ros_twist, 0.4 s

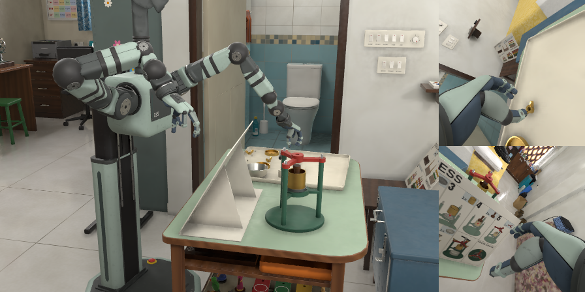R 422 -331 304, 2 1 -100, 98 -18 1, 74, tips 13 -4 105, 20 83 105, 5 83 105, -8 34 55. L 525 461 64, 1 0 -100, -50 -87 -1, 33, tips 13 -16 104, 20 -62 105, 5 -62 105, -8 -34 56. Base. Camera 1121 -1544 678, -41 86 -29, 90 43 0

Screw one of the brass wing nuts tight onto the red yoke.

right_twist: {linear: {x: 0.000, y: 0.000, z: 0.000}, angular: {x: 0.00, y: 0.00, z: 0.00}}
right_gripper: {position: 0.074}
right_thumb: {thumb_x: 0.000, thumb_y: 0.000, thumb_z: 0.000}
right_index: {index_x: 0.000, index_y: 0.000, index_z: 0.000}
right_middle: {middle_x: 0.000, middle_y: 0.000, middle_z: 0.000}
right_ring: {ring_x: 0.000, ring_y: 0.000, ring_z: 0.000}
left_twist: {linear: {x: -0.011, y: -0.003, z: -0.037}, angular: {x: -0.02, y: 0.01, z: 0.24}}
left_gripper: {position: 0.033}
left_thumb: {thumb_x: 0.000, thumb_y: 0.000, thumb_z: 0.000}
left_index: {index_x: 0.000, index_y: 0.000, index_z: 0.000}
left_middle: {middle_x: 0.000, middle_y: 0.000, middle_z: 0.000}
left_ring: {ring_x: 0.000, ring_y: 0.000, ring_z: 0.000}
cmd_vel: {linear: {x: 0.000, y: 0.000}, angular: {z: 0.000}}
